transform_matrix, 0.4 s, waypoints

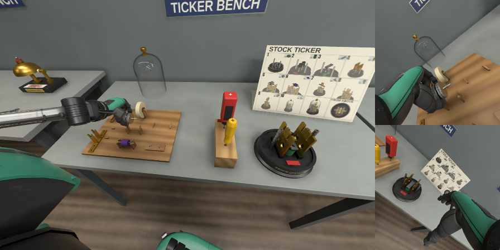R 417 -360 1098, 0 0 -100, 94 35 0, 96, tips 15 -12 123, 21 106 124, 4 106 125, -13 107 122, -28 104 102. L 424 453 904, 25 7 -96, -93 -27 -26, 24, tips 15 -17 124, 15 -68 125, 7 -45 62, -10 -41 57, -22 -41 51. Base. Head 24 38. Camera 139 35 1283, 63 32 -71, 40 -92 -6
right matrix: -0.346 0.938 0.001 0.417 0.938 0.346 -0.003 -0.360 -0.003 0.000 -1.000 1.098; gripper: 0.096; thumb: 0.015 -0.012 0.123; index: 0.021 0.106 0.124; middle: 0.004 0.106 0.125; ring: -0.013 0.107 0.122; little: -0.028 0.104 0.102
left matrix: 0.282 -0.925 0.254 0.424 -0.959 -0.273 0.072 0.453 0.003 -0.264 -0.965 0.904; gripper: 0.024; thumb: 0.015 -0.017 0.124; index: 0.015 -0.068 0.125; middle: 0.007 -0.045 0.062; ring: -0.010 -0.041 0.057; little: -0.022 -0.041 0.051
base: 0.000 0.000 0.000
head: 0.413 0.668

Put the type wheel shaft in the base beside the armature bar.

right matrix: -0.346 0.938 0.002 0.417 0.938 0.346 -0.002 -0.360 -0.003 0.001 -1.000 1.098
left matrix: 0.281 -0.928 0.246 0.428 -0.960 -0.273 0.069 0.430 0.003 -0.255 -0.967 1.009; gripper: 0.009; thumb: 0.017 -0.042 0.119; index: 0.018 -0.046 0.118; ring: -0.011 -0.042 0.056; little: -0.021 -0.042 0.050
